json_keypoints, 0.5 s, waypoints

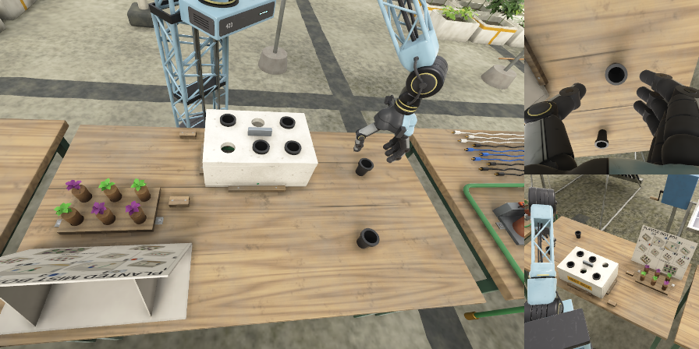R 859 -42 140, 1 2 -100, 83 56 2, 88, tips 0 -56 176, 30 54 178, 0 55 178, -30 54 178. Camera 859 -771 716, -30 51 -81, 77 63 12
{"arm": {"points": [857.5, -44.2, 260.2, 814.2, -72.3, 139.2, 903.6, -12.1, 141.3], "thumb": [0.0, -56.4, 175.7], "index": [30.3, 53.9, 178.2], "middle": [0.0, 54.6, 178.4], "ring": [-30.3, 54.3, 178.0]}}

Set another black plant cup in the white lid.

{"arm": {"points": [863.0, -38.2, 225.9, 820.9, -66.5, 104.5, 910.3, -5.9, 107.4], "thumb": [0.0, -56.9, 175.7], "index": [30.3, 54.0, 177.6], "middle": [0.0, 54.2, 178.4], "ring": [-30.3, 53.9, 177.5]}}
